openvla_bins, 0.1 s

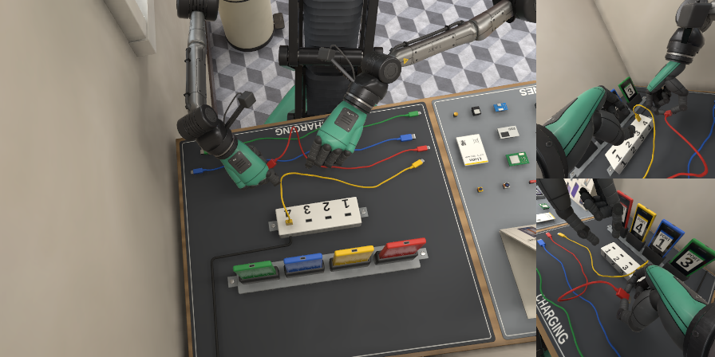R 1 -23 1005, 35 5 94, 56 79 -25, 4, tips 18 33 106, 19 59 108, 7 45 63, -10 42 56, -22 41 51. L 94 -43 919, -31 56 77, 43 -64 64, 13, tips 15 -27 124, 15 -67 125, 7 -43 74, -10 -40 66, -21 -38 59. Base. Camera 1021, -10 -35 -93

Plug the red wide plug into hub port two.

136 127 125 134 134 117 0 128 128 128 127 129 129 128 128 129 128 128 129 128 128 128 130 124 127 125 130 133 35 128 128 128 128 128 128 128 128 128 128 128 128 128 128 128 128 128 128
